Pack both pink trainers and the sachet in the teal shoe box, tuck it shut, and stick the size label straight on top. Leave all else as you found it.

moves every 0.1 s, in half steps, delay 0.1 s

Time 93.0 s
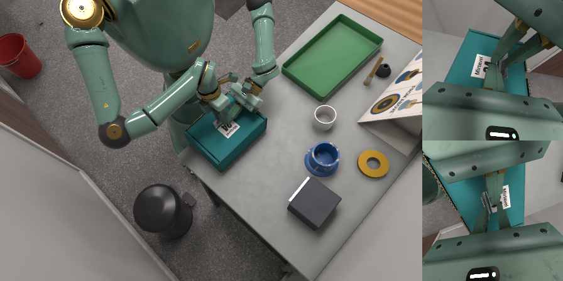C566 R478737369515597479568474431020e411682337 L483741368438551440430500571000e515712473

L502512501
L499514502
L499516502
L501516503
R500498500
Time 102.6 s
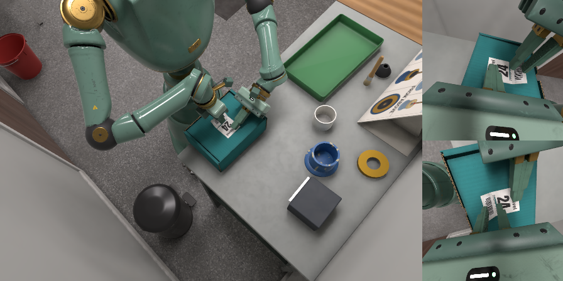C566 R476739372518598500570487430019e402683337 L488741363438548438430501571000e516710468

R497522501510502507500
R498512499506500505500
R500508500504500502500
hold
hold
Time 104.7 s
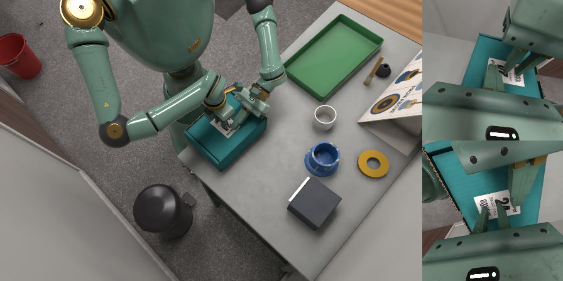C566 R477743370503600496570495429020e412682338 L488741362438548438430501571000e515710468

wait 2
Re503490495
Re513464484
Re523442478
Re529432479
R501508503e533430484
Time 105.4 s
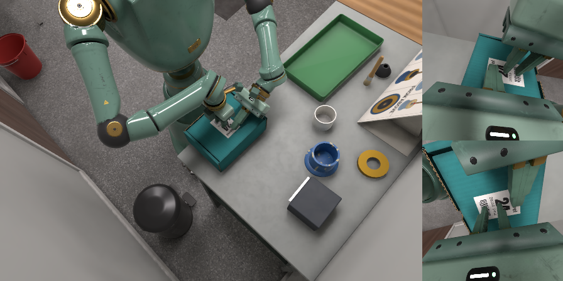C566 R477743370503600496570495429020e415675335 L488741362438548438430501571000e515710468

Re538430488
Re539430494
Re543426500
R503506504e545428508
R503508504503500499500e547426513
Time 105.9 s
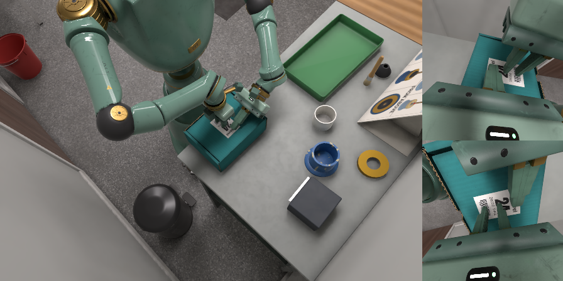C566 R476743370503600496570495429020e424655332 L488741362438548438430501571000e515710468

Re551432523 L504508502
R503506504504500505500 L509494509
R503506504511500510500 L517474516
R503506504511500508500 L525456526
R501504503 L535454541
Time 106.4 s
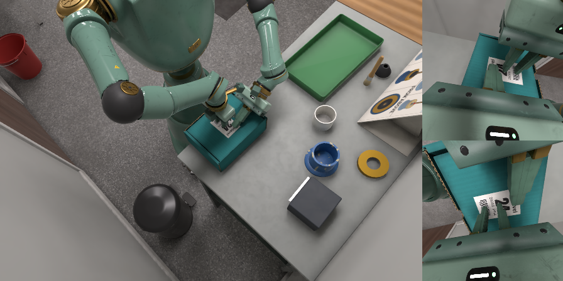C566 R477743370499600499570500429020e433642335 L490739364438549439430500571000e517709470

R500486504499500497500 L544460557
R496464507492500494500 L550464567
R488456519489500490500 L554466574
R476466533489500487500 L554466574
R463484548487500486500 L554468574
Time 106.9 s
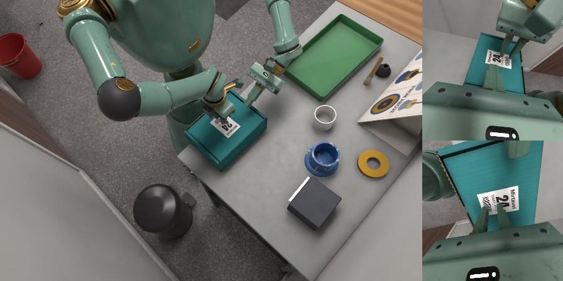C566 R476737372502600497570496429020e432637335 L502728379438549438429501571000e528706484

R454498562486500488500 L555468572
R449504571485500485500 L554468574
R449504571485502485500 L553468571
R456518558489502487500 L544474559
R470538541493500492500 L532480542
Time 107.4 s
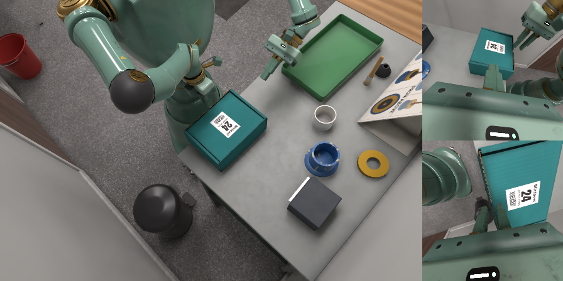C566 R464736387515597484568478431020e440639340 L516719398438549438430501571000e536698502

R485558519496500495500e511582510 L517490523
R498568504e479598493
R500566496e462592487
R500554496e462574491 L498498499
R499534497e473544495
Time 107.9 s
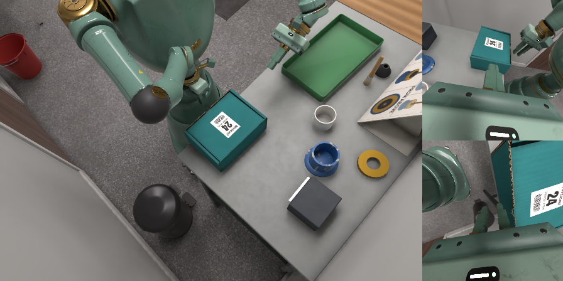C566 R461750392519596480567472431020e441660342 L521717404438549438430501571000e538695507

R500512500500500500500e488518498
hold
hold
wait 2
R501500498
hold
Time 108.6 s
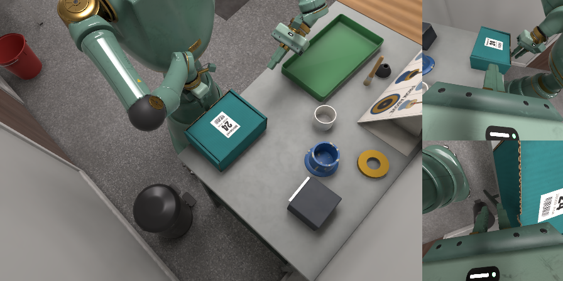C566 R461754392519596480567472431020e438666341 L521716404438549439430501571000e538695507

hold
hold
R508502493500498500500e493502496
R515506485e482506491
R520506479500498500500e474510489
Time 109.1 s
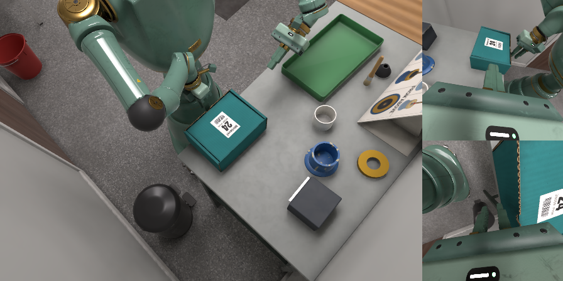C566 R461755391519596480568472432020e437666341 L521716404438549439430501571000e538695507

R523502478500498500500e469514486
R524500476e470514489
R526500473e480504492
R526500473
R526500475
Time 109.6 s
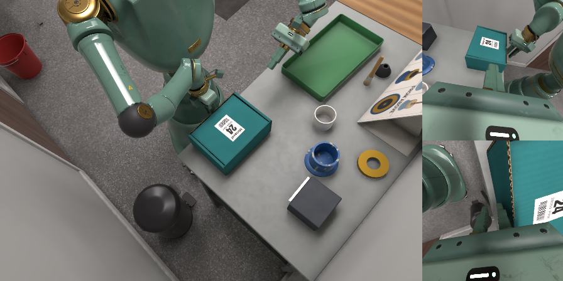C566 R467756386519596480569472433020e431668338 L520716404438549439430501571000e537695507

R526500477
R520496479
R502488496
R485478515
R480476521
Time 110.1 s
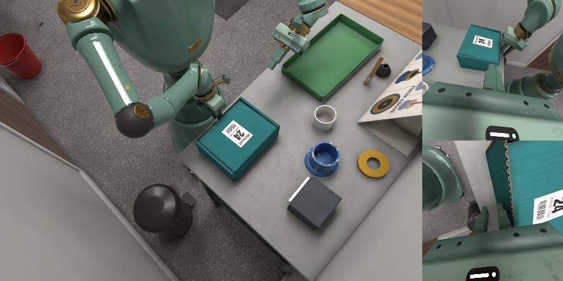C566 R472755380519596481569473433020e430666337 L521717403438549439430501571000e537695507

R483480516
R491490509
hold
R499500502
hold
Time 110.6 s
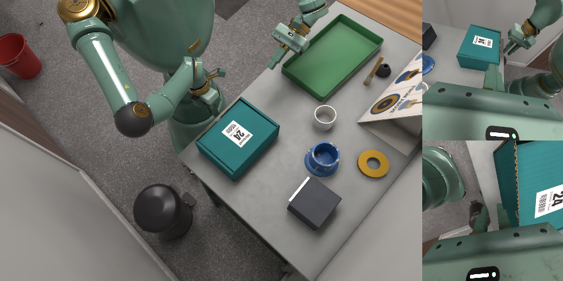C566 R469751384520596480569472433020e430664337 L521717404438549439430501571000e537695507

R499494502502500501525 L499500502500500500540
R500468500504500505500 L499500502500500500540
R501438498507500508500 L500498500500500500532
R505414496511498510500
R515402490511498513500
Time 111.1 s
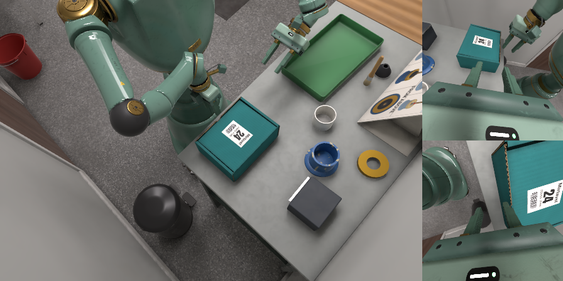C566 R469742384516597484570478432045e430659335 L521716404438549439430501571044e537695507

R527400478513500514500
R538404470513500514500
R546410463513500514500
R549416463513500514500
R540434471511500510500
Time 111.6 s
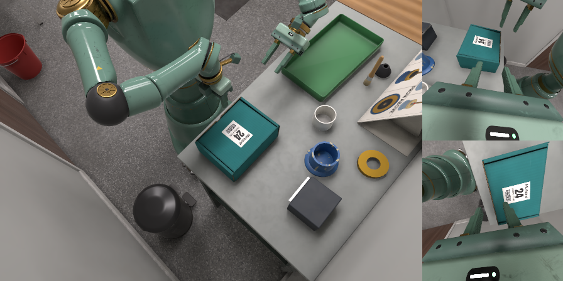C566 R478717376504600496572494430045e426638333 L521716404438549439430501571044e537695507

R526452480508500506500
R513476489 L497500501
hold
hold
hold
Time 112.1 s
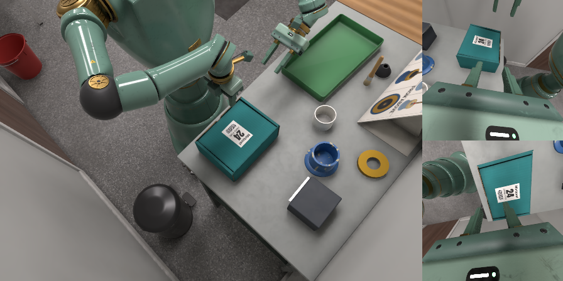C566 R483709372500600501572500430045e426632333 L520717404438549439430501571044e537695507

hold
hold
hold
hold
hold
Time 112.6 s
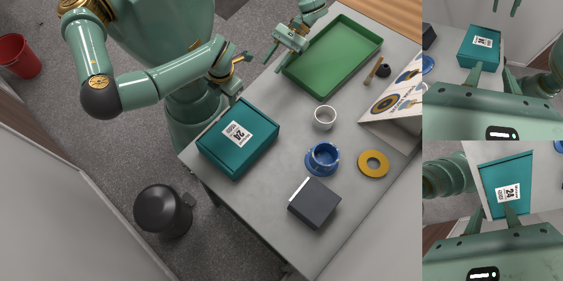C566 R483709373500600500572500430045e426632333 L520717404438549439430501571044e537695507

hold
hold
hold
hold
hold
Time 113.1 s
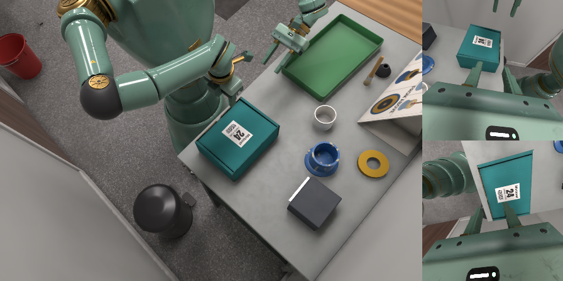C566 R483709373500600500572500430045e426632333 L520717404438549439430501571044e537695507

done
